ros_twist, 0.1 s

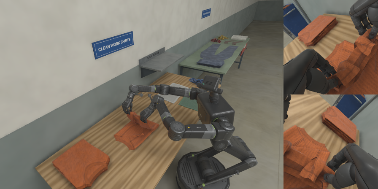R 706 -154 167, 0 0 -100, 63 77 0, 4, tips 14 32 125, 21 51 126, 4 51 125, -13 48 122, -27 50 110. L 578 -51 168, 9 -19 -98, -90 -43 0, 4, tips 16 -32 125, 22 -51 126, 4 -51 126, -12 -48 122, -28 -48 109. Base. Camera 586 966 1045, 0 -85 -53, -100 4 -5

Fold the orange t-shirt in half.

right_twist: {linear: {x: -0.014, y: -0.020, z: -0.003}, angular: {x: 0.00, y: 0.00, z: 0.00}}
right_gripper: {position: 0.000}
right_thumb: {thumb_x: 0.000, thumb_y: 0.000, thumb_z: 0.000}
right_index: {index_x: 0.000, index_y: 0.000, index_z: 0.000}
right_middle: {middle_x: 0.000, middle_y: 0.000, middle_z: 0.000}
right_ring: {ring_x: 0.000, ring_y: 0.000, ring_z: 0.000}
right_little: {little_x: 0.000, little_y: 0.000, little_z: 0.000}
left_twist: {linear: {x: -0.013, y: -0.016, z: 0.000}, angular: {x: 0.00, y: 0.00, z: 0.00}}
left_gripper: {position: 0.000}
left_thumb: {thumb_x: 0.000, thumb_y: 0.000, thumb_z: 0.000}
left_index: {index_x: 0.000, index_y: 0.000, index_z: 0.000}
left_middle: {middle_x: 0.000, middle_y: 0.000, middle_z: 0.000}
left_ring: {ring_x: 0.000, ring_y: 0.000, ring_z: 0.000}
left_little: {little_x: 0.000, little_y: 0.000, little_z: 0.000}
cmd_vel: {linear: {x: 0.011, y: 0.011}, angular: {z: 0.00}}
